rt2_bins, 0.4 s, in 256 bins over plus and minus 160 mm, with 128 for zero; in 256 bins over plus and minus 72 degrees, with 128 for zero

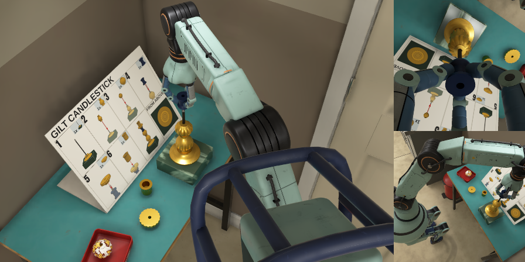R 428 -301 286, -1 1 -100, 5 100 1, 17, tips 0 -16 146, 15 9 146, -15 8 146. Base. Camera 1 430 1144, 30 -57 -76, -89 -47 0

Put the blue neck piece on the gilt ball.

0 128 128 125 128 128 128 250 128 128 128 128 128 128 128 128 128 128 128 128
